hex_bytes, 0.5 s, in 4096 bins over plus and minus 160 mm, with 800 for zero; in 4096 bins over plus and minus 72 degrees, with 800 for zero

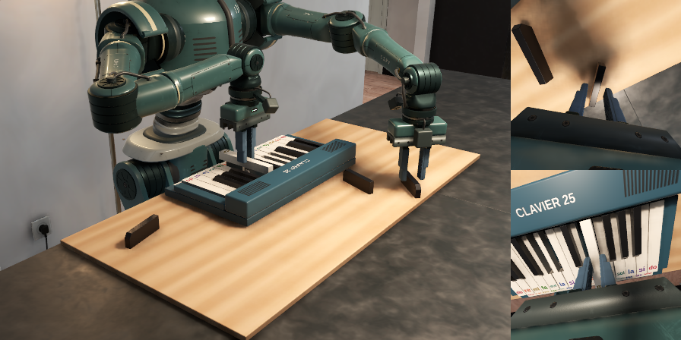R -24 503 1250, -1 100 0, -63 0 -77, 15. L 331 537 1223, 0 100 1, 99 0 14, 30. Base. Camera 587, 0 40 92, 100 1 0

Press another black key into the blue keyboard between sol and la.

7F88008B0800800800FFF80180082C800800800FFF800800800
